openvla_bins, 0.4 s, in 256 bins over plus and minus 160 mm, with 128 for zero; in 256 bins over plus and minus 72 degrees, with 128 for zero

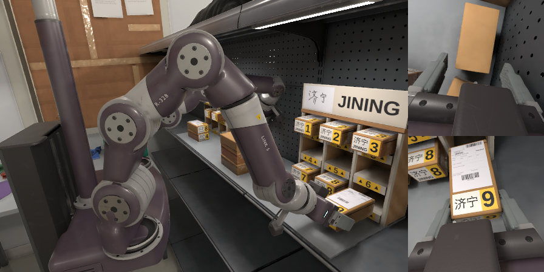R 307 187 561, 77 41 49, 41 27 -87, 73. L 225 -45 1053, -20 65 74, 89 -20 42, 91. Base. Camera 423, -6 -95 -31

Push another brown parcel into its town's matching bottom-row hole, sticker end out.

142 125 131 128 128 127 190 128 128 128 128 128 128 246 128 128 128
